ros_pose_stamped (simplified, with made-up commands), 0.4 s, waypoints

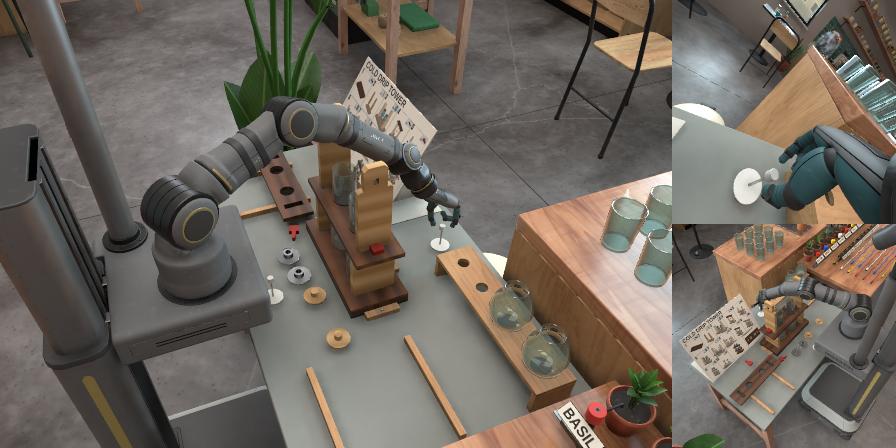R 647 94 78, 0 -1 -100, 87 -50 0, 20, tips 13 17 104, 13 62 105, 5 37 63. Base. Camera 72 -788 1011, 24 70 -67, 94 -34 -3
pose: {position: {x: 0.6471, y: 0.0936, z: 0.0783}, orientation: {x: 0.865, y: 0.501, z: -0.003, w: 0.001}}
gripper: {position: 0.0203}
thumb: {thumb_x: 0.0127, thumb_y: 0.0167, thumb_z: 0.1042}
index: {index_x: 0.0130, index_y: 0.0623, index_z: 0.1053}
middle: {middle_x: 0.0051, middle_y: 0.0367, middle_z: 0.0627}
base: {forward: 0.0000, left: 0.0000, turn_left: 0.000}

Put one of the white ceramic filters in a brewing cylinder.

pose: {position: {x: 0.6469, y: 0.0929, z: 0.0729}, orientation: {x: 0.865, y: 0.501, z: -0.002, w: 0.002}}
gripper: {position: 0.0175}
thumb: {thumb_x: 0.0127, thumb_y: 0.0197, thumb_z: 0.1042}
index: {index_x: 0.0130, index_y: 0.0593, index_z: 0.1053}
middle: {middle_x: 0.0050, middle_y: 0.0367, middle_z: 0.0628}
base: {forward: -0.0001, left: 0.0000, turn_left: 0.000}
